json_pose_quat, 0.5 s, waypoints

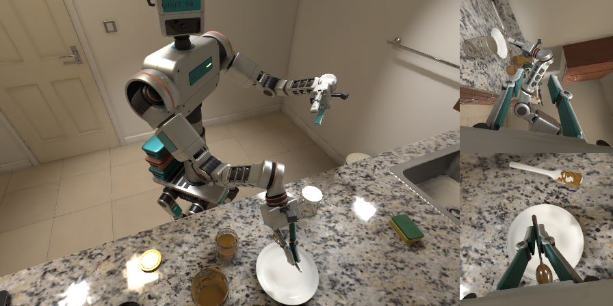R 702 -540 100, 47 -39 -79, -63 -78 0, 7. L 650 -32 288, -3 -100 -6, -40 -5 92, 50. Camera 663 -922 821, -30 68 -67, 92 40 0
{"right": {"position": [0.702, -0.540, 0.100], "rotation": [0.109, 0.893, -0.315, 0.303], "gripper": 0.007}, "left": {"position": [0.650, -0.032, 0.288], "rotation": [0.672, 0.712, -0.158, 0.127], "gripper": 0.050}}

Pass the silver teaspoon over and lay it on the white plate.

{"right": {"position": [0.702, -0.554, 0.090], "rotation": [0.117, 0.886, -0.338, 0.294], "gripper": 0.000}, "left": {"rotation": [0.673, 0.712, -0.158, 0.127]}}
